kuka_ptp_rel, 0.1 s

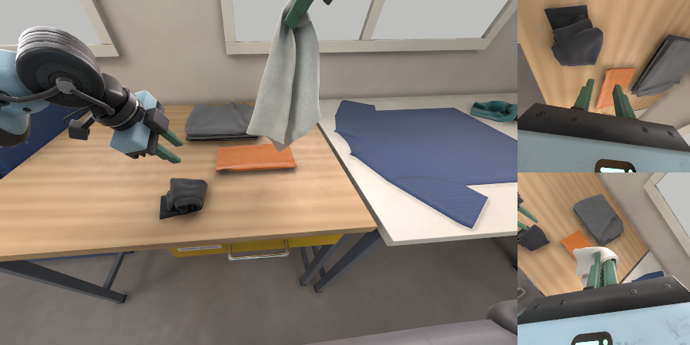R joints 151 32 -76 92 87 -83 -5, 596 -105 1187, 64 28 -71, 74 -44 50, 3. L joints 142 45 -96 108 -86 70 -30, 560 153 957, 34 -26 -90, 93 -3 36, 35. Torso joints 307. Base. Head -6 46. Camera 225 -8 1209, 70 -7 -72, -10 -99 0

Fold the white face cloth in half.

R: PTP_REL {A1 -0.33, A2 0.04, A3 0.44, A4 -0.56, A5 0.63, A6 0.08, A7 1.69}
R: GRIP(0.0)
L: PTP_REL {A1 -0.36, A2 0.73, A3 0.46, A4 0.65, A5 -0.06, A6 -1.25, A7 1.07}
L: GRIP(38.1)
